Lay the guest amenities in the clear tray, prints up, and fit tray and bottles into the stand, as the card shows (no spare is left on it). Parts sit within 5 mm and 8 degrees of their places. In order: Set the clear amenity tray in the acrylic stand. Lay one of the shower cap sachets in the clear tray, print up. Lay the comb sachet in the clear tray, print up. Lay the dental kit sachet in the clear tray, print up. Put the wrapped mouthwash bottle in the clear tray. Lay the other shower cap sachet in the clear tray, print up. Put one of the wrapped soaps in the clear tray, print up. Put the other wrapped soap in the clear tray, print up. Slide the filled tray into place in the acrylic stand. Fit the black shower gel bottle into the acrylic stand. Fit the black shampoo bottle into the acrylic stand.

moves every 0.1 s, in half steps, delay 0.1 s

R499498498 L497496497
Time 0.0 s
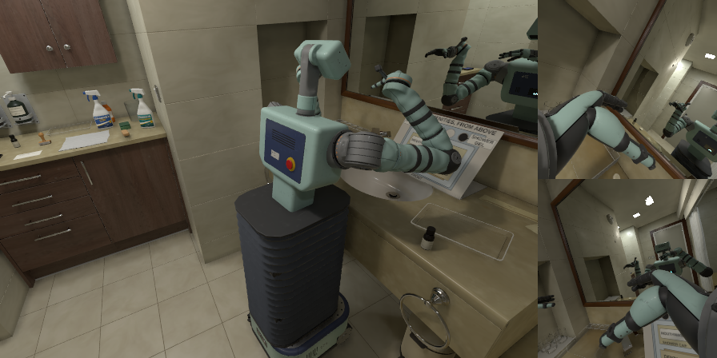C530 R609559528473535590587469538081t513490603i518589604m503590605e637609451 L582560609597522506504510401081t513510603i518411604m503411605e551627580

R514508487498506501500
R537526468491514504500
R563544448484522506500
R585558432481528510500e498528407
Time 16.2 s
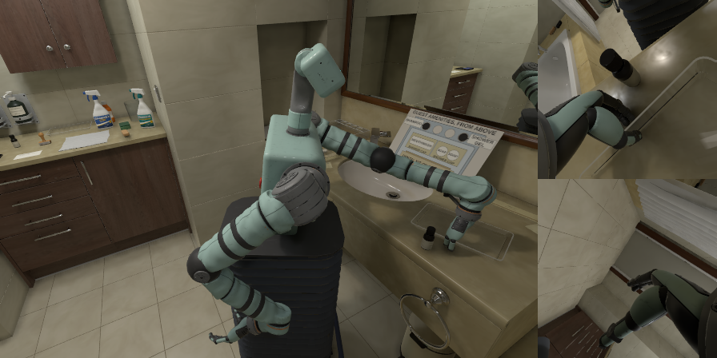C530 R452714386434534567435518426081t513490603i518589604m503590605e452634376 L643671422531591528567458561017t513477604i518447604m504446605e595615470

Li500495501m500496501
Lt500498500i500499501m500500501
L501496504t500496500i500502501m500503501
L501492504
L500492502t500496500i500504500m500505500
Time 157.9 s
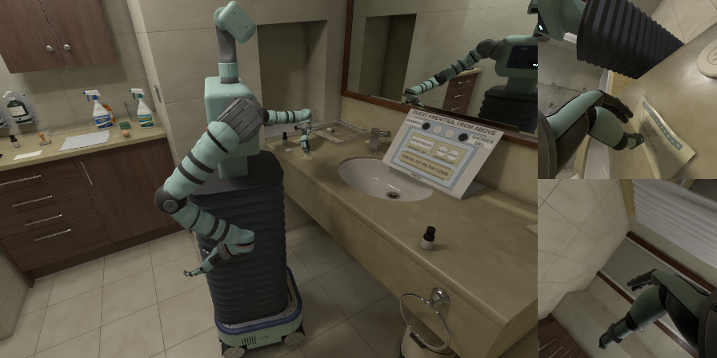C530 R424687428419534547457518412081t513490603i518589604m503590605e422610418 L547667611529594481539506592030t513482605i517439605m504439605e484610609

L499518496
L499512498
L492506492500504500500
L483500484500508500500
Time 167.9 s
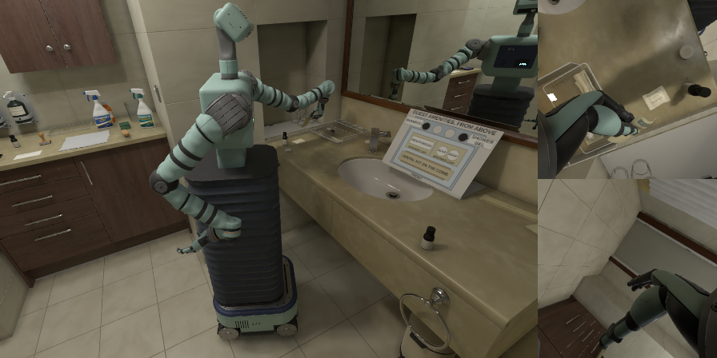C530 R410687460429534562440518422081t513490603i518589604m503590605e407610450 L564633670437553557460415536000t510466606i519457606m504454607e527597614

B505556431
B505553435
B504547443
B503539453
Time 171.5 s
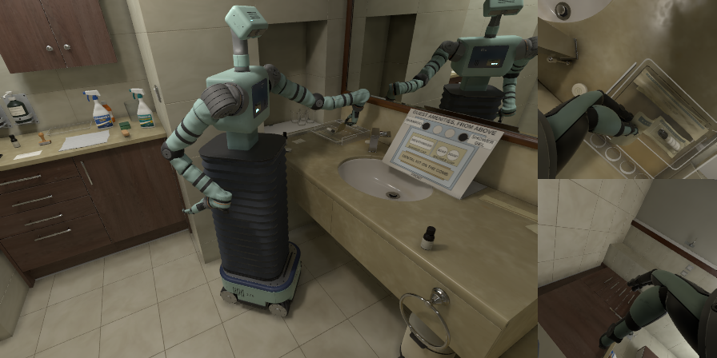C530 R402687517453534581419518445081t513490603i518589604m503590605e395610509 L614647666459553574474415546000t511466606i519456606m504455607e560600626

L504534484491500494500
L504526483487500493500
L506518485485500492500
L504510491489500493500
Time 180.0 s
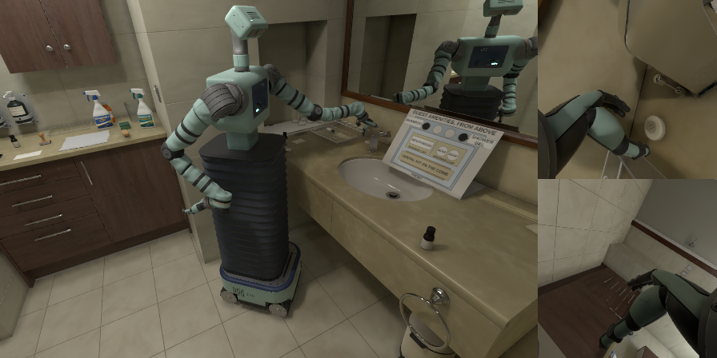C530 R402687517453534581419518445081t513490603i518589604m503590605e395610509 L646661646504596526400503506060t513497604i518424605m504424605e555611611

L496532493
L497524497
L498518500
L500512500
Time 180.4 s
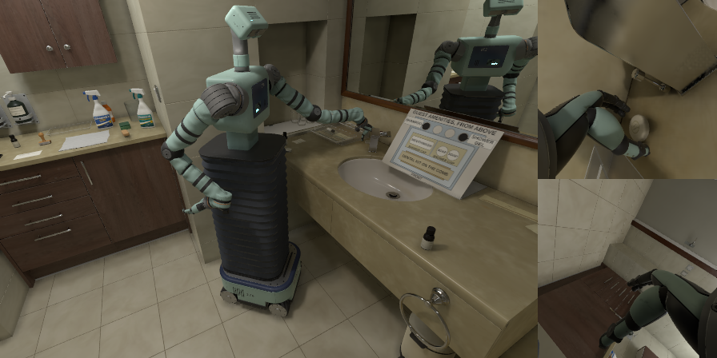C530 R402687517453534581419518445081t513490603i518589604m503590605e395610509 L645669645504597526400503506060t513497604i518424605m504424605e554612612

L500506500
hold
L499496498
hold
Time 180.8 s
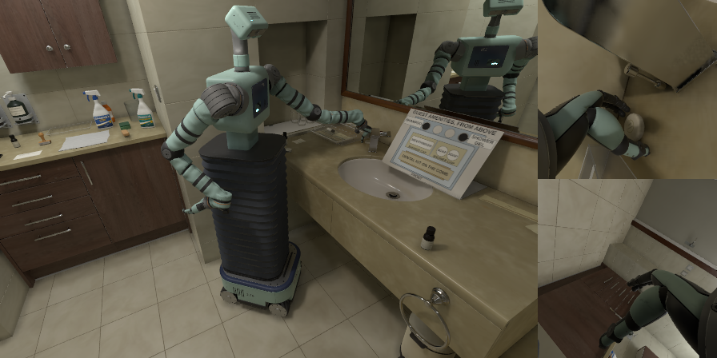C530 R402687517453534581419518445081t513490603i518589604m503590605e395610509 L646671645504596526400503506060t513497604i518424605m504424605e554611613

hold
hold
Lt500494500i500507500m500506500
Lt500488500i500512500m500511500
Lt500488500i500513500m500512500
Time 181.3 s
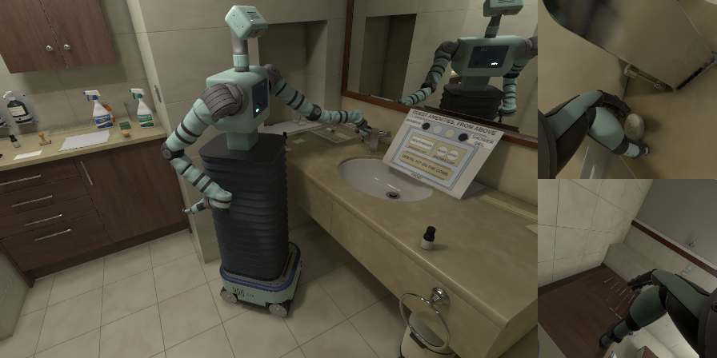C530 R402687517453534581419518445081t513490603i518589604m503590605e395610509 L645671645504597526400503506055t513495605i518428605m504427605e554611613

Lt500499500i500501500m500501500
Lt500496500i500503500m500501500
Lt500493499i500505499m500502499
Lt500491499
Lt500492499i500506500m500504500
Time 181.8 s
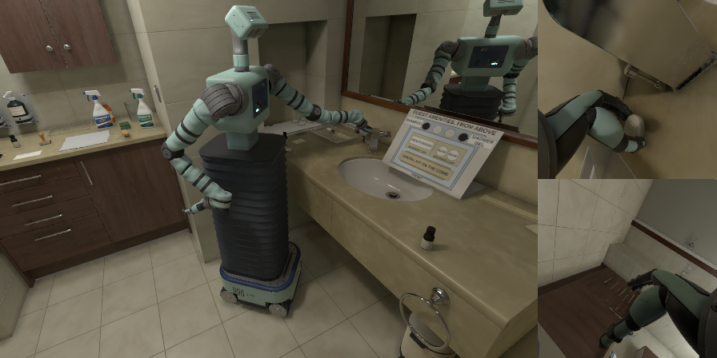C530 R402687517453534581419518445081t513490603i518589604m503590605e395610509 L645671645504597526400503506038t513486605i518436605m504434605e554611613

Lm500503500
hold
Lt501492499
L498490500i499506499
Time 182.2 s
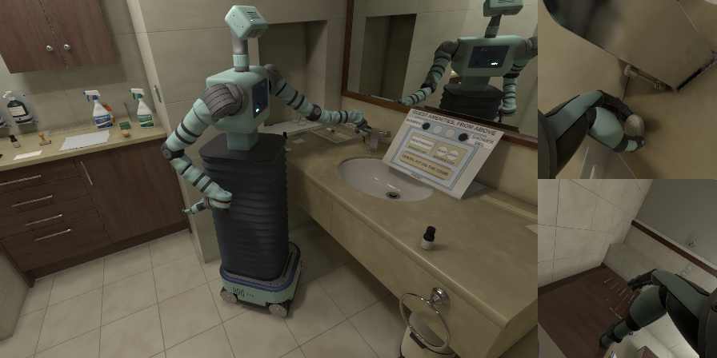C530 R402687517453534581419518445081t513490603i518589604m503590605e395610509 L645671645504597526400503506037t512485604i518437606m504436605e554611613

L498476500
L498458500
L498442501
L485432511
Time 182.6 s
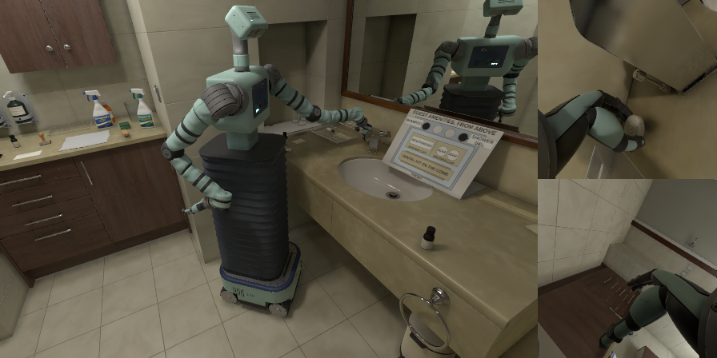C530 R402687517452534581419518445081t513490603i518589604m503590605e395610509 L645666645504597526400503506036t513485604i517437606m504436605e554612611

L467426527
L446440542e487514478
L430468557
L422488565
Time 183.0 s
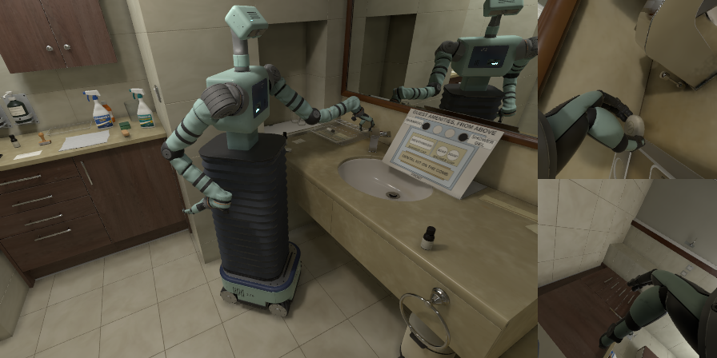C530 R402687517452534581419518445081t513490603i518589604m503590605e395610509 L638652650505597526400503506036t513485604i517437606m504436605e551615606

L417496568
L417502568
L419508569
L432520557
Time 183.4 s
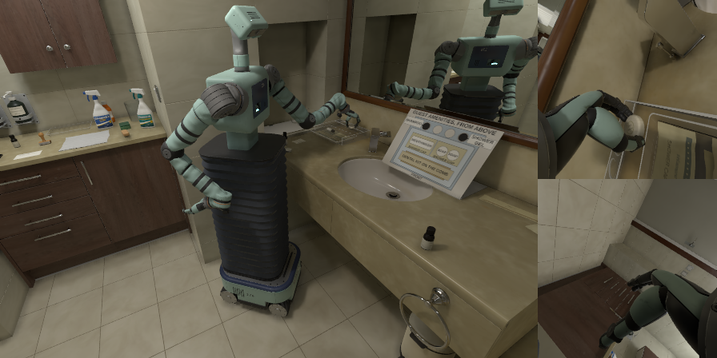C530 R402687517452534581419518445081t513490603i518589604m503590605e395610509 L621651665505597526400503506036t513485604i517437606m504436605e545621608

L451534539
L471532524
L489514510
hold
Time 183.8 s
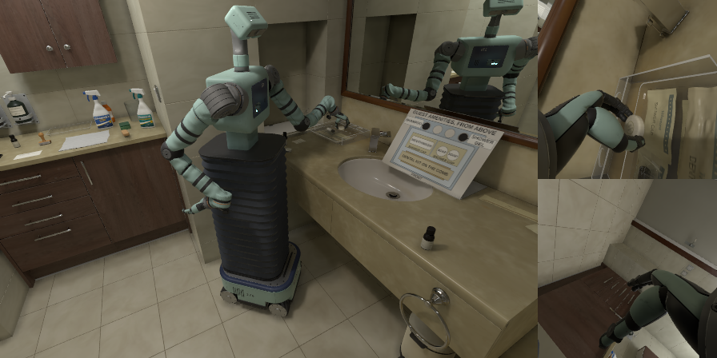C530 R401687517453534581419518445081t513490603i518589604m503590605e395610509 L610658675504597526400503506036t513485604i517437606m504436605e538625613

hold
hold
L499498498
L499504498
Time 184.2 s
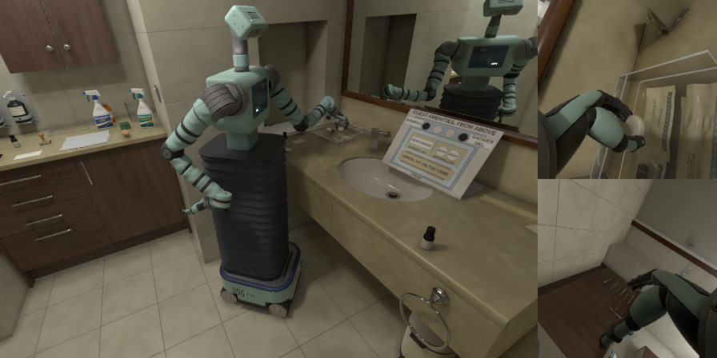C530 R402687517453534581419518445081t513490603i518589604m503590605e395610509 L609658675504597526400503506036t513485604i517437606m504436605e538626613

L500512498e499500498
L502522499e498502500
L502532499e493506504
L502532500e490506506
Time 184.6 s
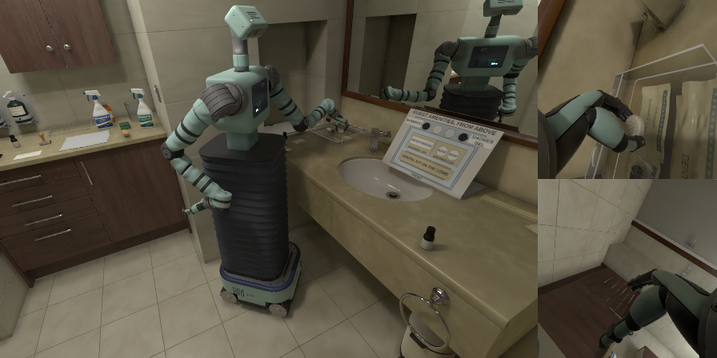C530 R402687517452534581419518445081t513490603i518589604m503590605e395610509 L610663675504597526400503506036t513485604i517437606m504436605e538626613

L502522500
L500514498
L500510498
L500504498
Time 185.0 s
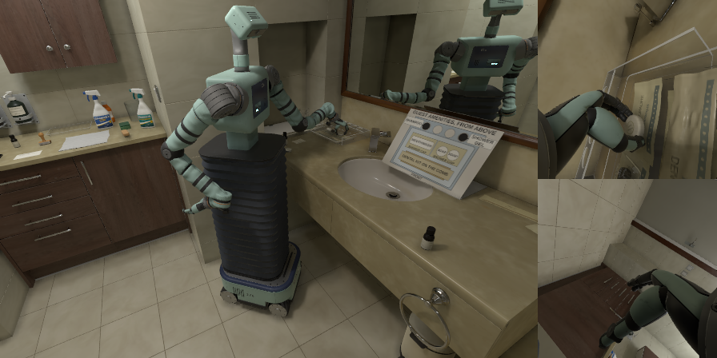C530 R402687517453534581419518445081t513490603i518589604m503590605e395610509 L610668675504597526400503506036t513485604i517437606m504436605e536627615

hold
L499498498
hold
hold
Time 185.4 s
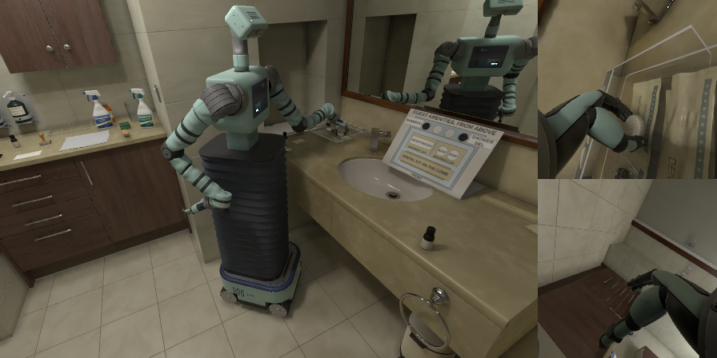C530 R402687517453534581419518445081t513490603i518589604m503590605e395610509 L610669675504597526400503506036t513485604i517437606m504436605e536627615

Lt501494499i500504499
Lt500498500i500501500m500501500
Lt500501500i500499500m500499500
Lt500501500i500499500m500498500
Lt500502500i500498500m500497500
Lt500503500i500497500m500497500
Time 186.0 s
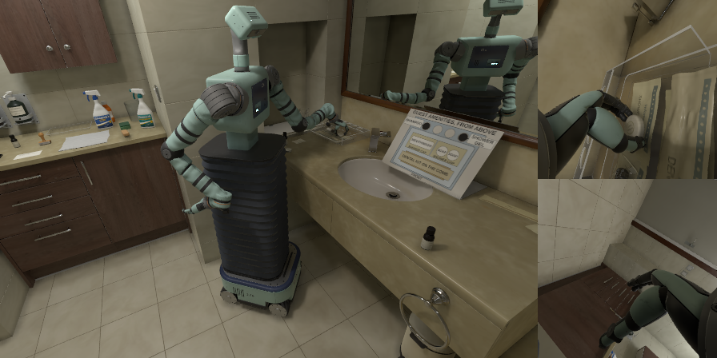C530 R402687517453534581419518445081t513490603i518589604m503590605e395610509 L610669675504597526400503506039t513487605i517436606m503434605e536627615

Lt500505500i500494500m500496500
Lt500504500
hold
hold
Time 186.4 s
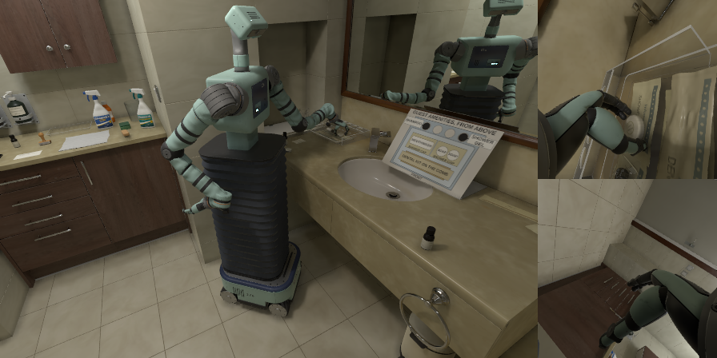C530 R402687517453534581419518445081t513490603i518589604m503590605e395610509 L610669675504597526400503506049t512491605i518430606m503430605e536627615

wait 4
L500496498
L500490498
L500480500
L500460500
L500442498
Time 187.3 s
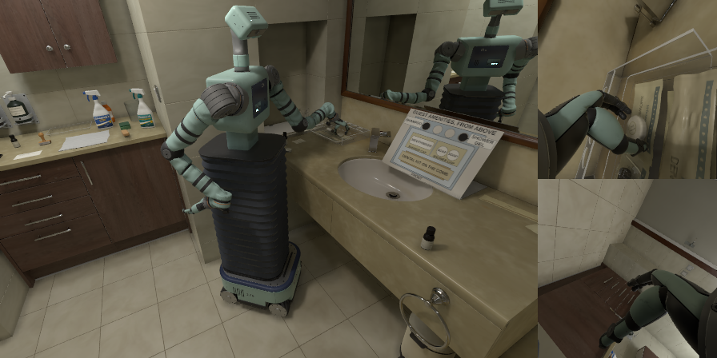C530 R402687517453534581419518445081t513490603i518589604m503590605e395610509 L610667675504597526400503506049t512492605i518430606m503430605e536627614

L500440498
L500448498
L500470498
hold
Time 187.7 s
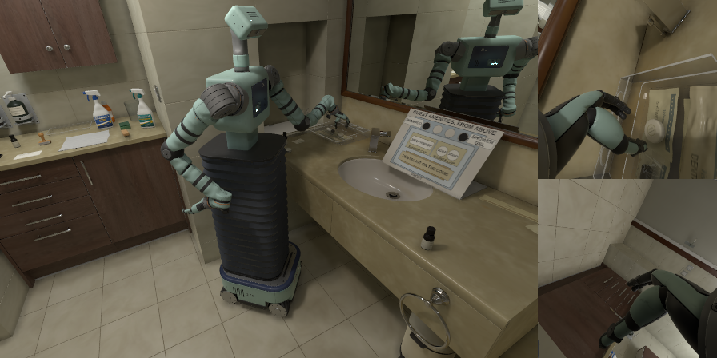C530 R402687517453534581419518445081t513490603i518589604m503590605e395610509 L610655675504597526400503506049t512492605i518430606m503430605e539625613

hold
hold
L498496500
L495496497t500503500i500497500m500497500
L478500482494500499500t500505500i500495500m500494500
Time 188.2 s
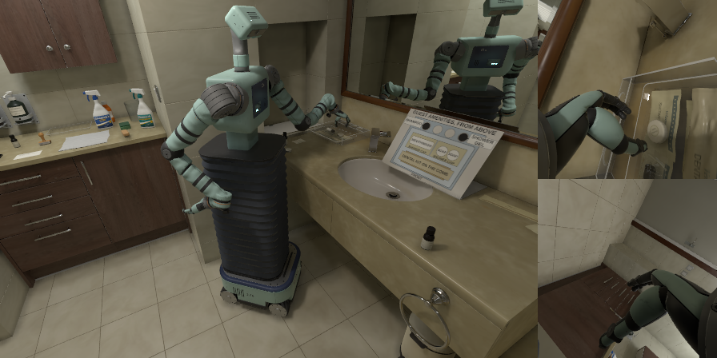C530 R402687517453534581419518445081t513490603i518589604m503590605e395610509 L610654675504597526400503506049t512492605i518430606m503430605e540625613

L455502466488500499500e489508462
L435500453481500501500
L424502442477502501500
L420504439477502501500
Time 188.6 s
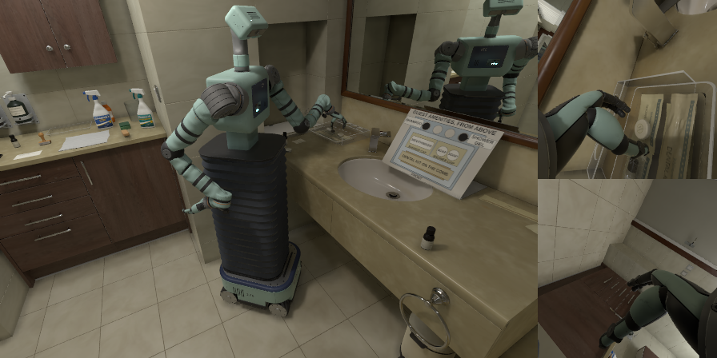C530 R402687517453534581419518445081t513490603i518589604m503590605e395610509 L601655668505598517400504505059t512496605i518425606m503425605e537626605

L421504443477500502500e455520464
L433504453479500503500e442528486
L451502465485502502500e446524495
L474502481492502500500e469514499
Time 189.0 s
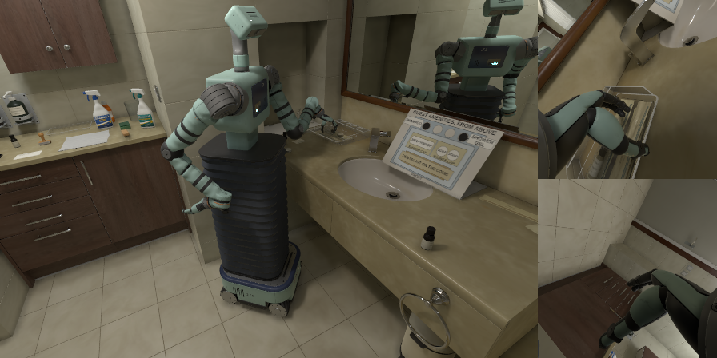C530 R401687517452534581419518445081t513490603i518589604m503590605e395610509 L584656656505600501400505505059t512496605i518425606m503424605e527631597

Le489504501
L500498498498500501500
hold
hold
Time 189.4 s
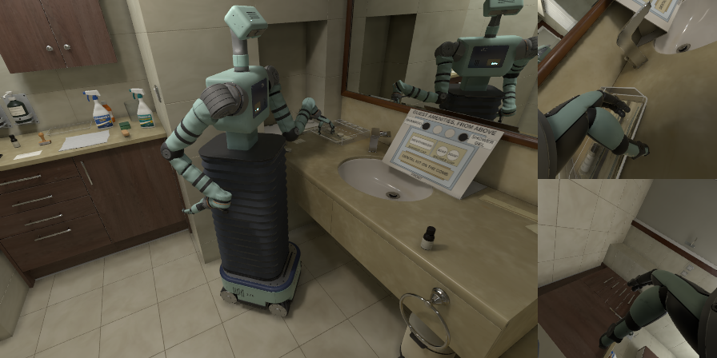C530 R401687517453534581419518445081t513490603i518589604m503590605e395610509 L580656653504600498400505505059t512496605i518425606m503424605e523633597

hold
hold
B501499504
B504494515
B508489529
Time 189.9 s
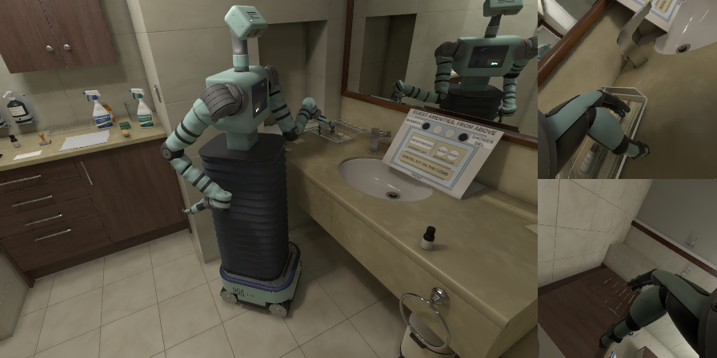C530 R402687516452534581419518444081t513490603i518589604m503590605e396610508 L580656654504600497400504505059t512496605i518425606m503424605e523632597

L502496492 B512484542
B515480553
B518477562
B520475568
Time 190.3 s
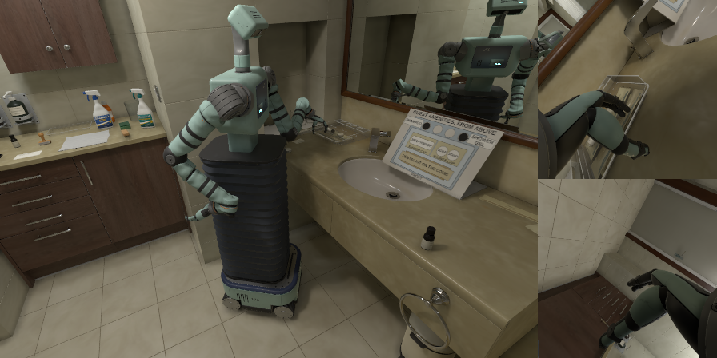C530 R410687501443534574426518435081t513490603i518589604m503590605e405610492 L570656658505600498400504493059t512496605i518425606m503424605e520632595

B521474571
B521474570
B519475566
B517477560
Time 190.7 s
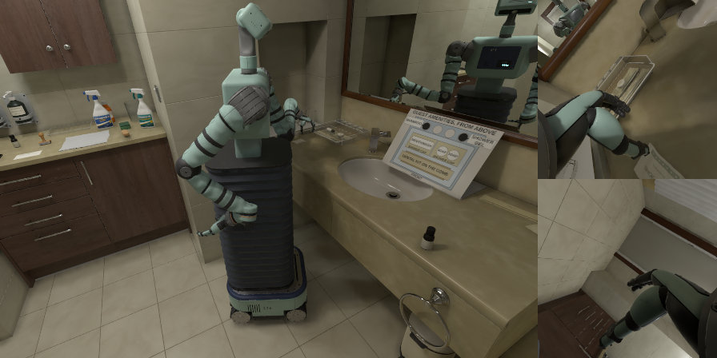C530 R428687475428534561442518421081t513490603i518589604m503590605e425610466 L551656664505600499404504472059t512496605i518425606m503424605e516632592

B515481551
B511486538
B507490525
B503495511
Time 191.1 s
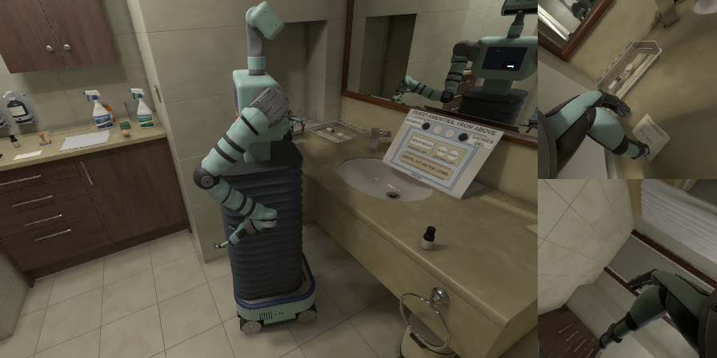C530 R445687459419534549455518413081t513490603i518589604m503590605e444610450 L537656665505600500410504457059t512496605i518425606m503424605e513632589

hold
hold
L497498503 B500500500
L496490509504496499500e488504505
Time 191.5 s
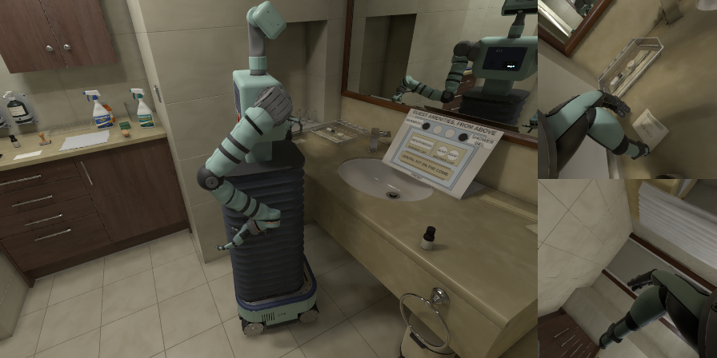C530 R447687458418534547457518412081t513490603i518589604m503590605e446610448 L535656665505600500411504455059t512496605i518425606m503424605e513632588

L490478524511492499500e468512515
L484466539515490498500e444518525
L478454548520488495500e420522532
L480446547523488491500e394520536
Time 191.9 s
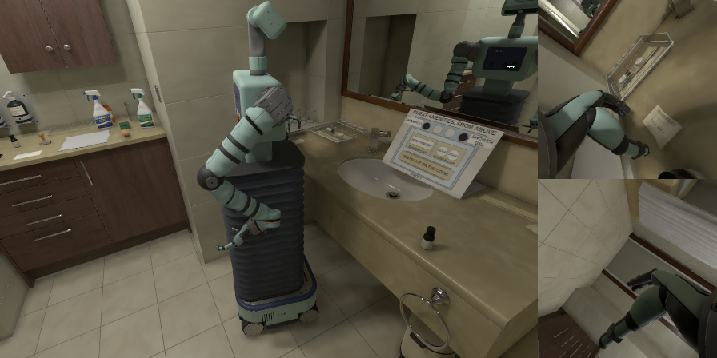C530 R448687458418534547457518412081t513490603i518589604m503590605e446610448 L533652671506600507413508451059t512496605i518425606m503424605e506635591

L488446532522494487500e372514536
L500454506518502486500e355502534
L511472474510510486500e344486531
L514498442495516486500e337468527
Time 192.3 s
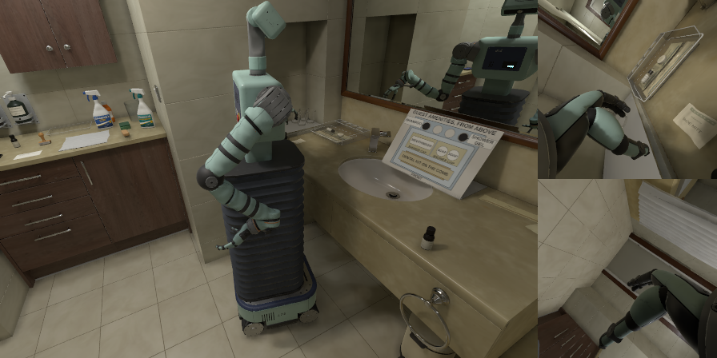C530 R447687458418534547457518412081t513490603i518589604m503590605e446610448 L530641678512597523417523449060t512497605i518425606m503424605e480637600

L509524414483518487500e342450523
L496546392469518490500e352436517
L478558379460516496500e369428513
L464558380457510500500e390424510
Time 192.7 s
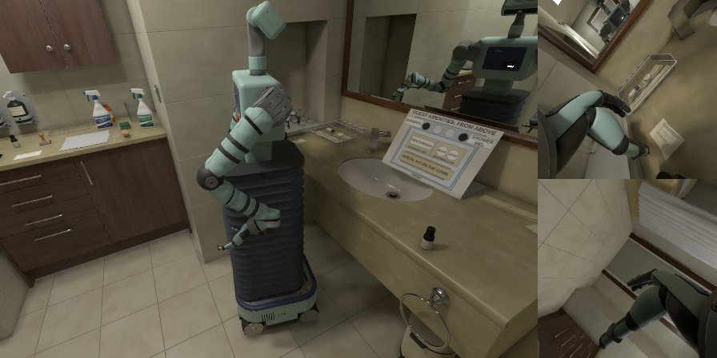C530 R447687458418534547457518412081t513490603i518589604m503590605e446610448 L532646660522597510413524457060t512497605i518425606m503424605e446628605

L459550391458506502500e414428507
L462536412464502503500e438440507
L472522439472500503500e461458507
L485510469485500502500e480476505
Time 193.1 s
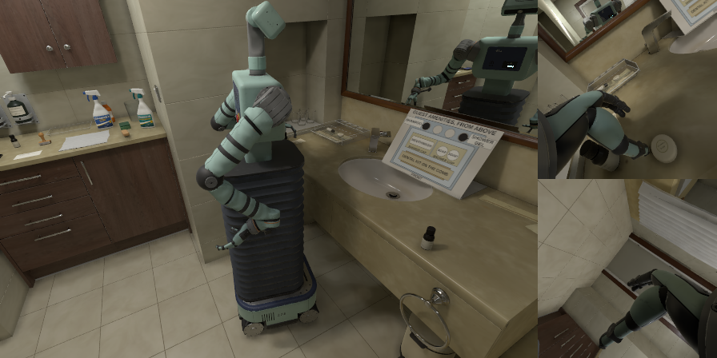C530 R447687458418534547457518412081t513490603i518589604m503590605e446610448 L523657636520596481411510455060t512497605i518425606m503424605e427613606

L496502491
hold
hold
hold
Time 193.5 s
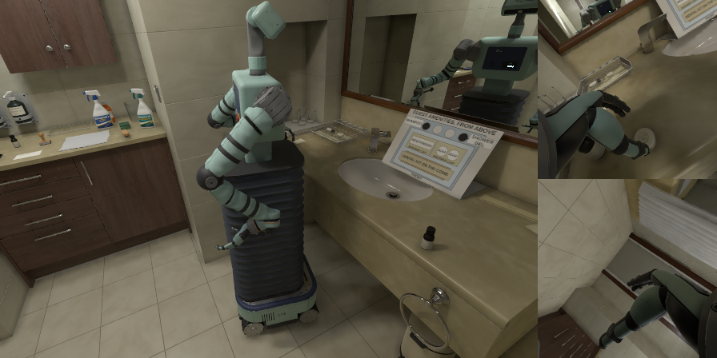C530 R447687458418534547457518412081t513490603i518589604m503590605e446610448 L520659632519595475411506455060t512497605i518425606m503424605e424611606

L502498499
L502500499
L504510499
L505522497
L505532497
L505536495
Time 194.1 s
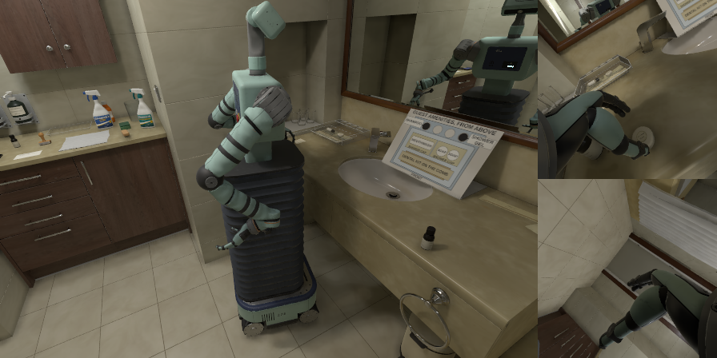C530 R447687458418534547457518412081t513490603i518589604m503590605e446610448 L521661632519595475411506455060t512497605i518425606m503424605e425612605

L503532497
L502524499
L502518500
L502514500
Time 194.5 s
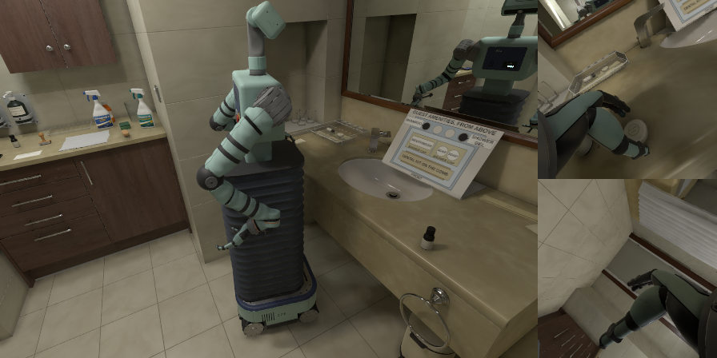C530 R447687458418534547457518412081t513490603i518589604m503590605e446610448 L521669631519595475411506455060t512497605i518425606m503424605e427614604

L500508500
hold
hold
Lt500501500
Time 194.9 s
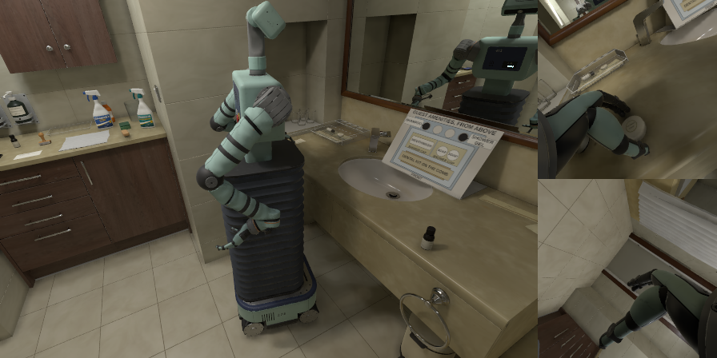C530 R447687458418534547457518412081t513490603i518589604m503590605e446610448 L521671631519595475411506455059t513496605i518425606m503424605e427615604

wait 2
Lt500495500i500504500m500505500
Lt500490500i500509500m500511500
Lt500489500i500511500m500512500
Lt499489500i500511500m500510500
Lt500497500i500502500m500501500
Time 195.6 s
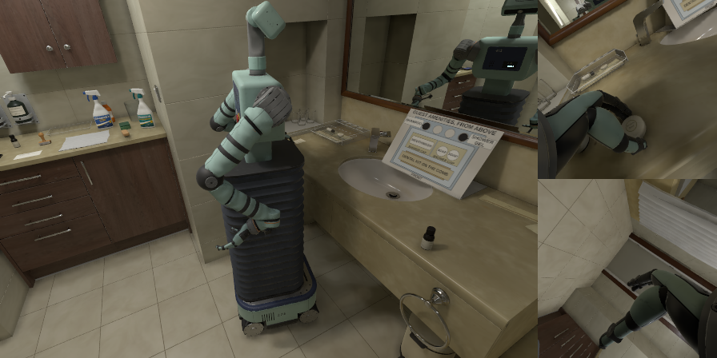C530 R447687458418534547457518412081t513490603i518589604m503590605e446610448 L521671631519595475411506455041t513488605i517434606m503435605e427615604

Lt500493499i500503499m500502499
Lt500492499
Lt500492499i500505499m500504499
L502498499
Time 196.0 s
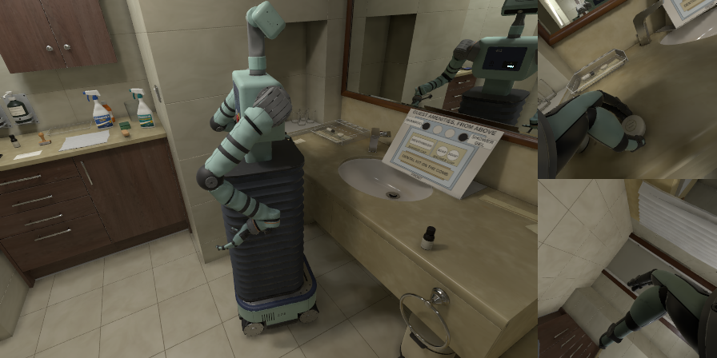C530 R447687458418534547457518412081t513490603i518589604m503590605e446610448 L521671631519595475411506455037t513485605i518436605m503436605e427615604

Lt500492499i500505500m500505500
hold
hold
hold
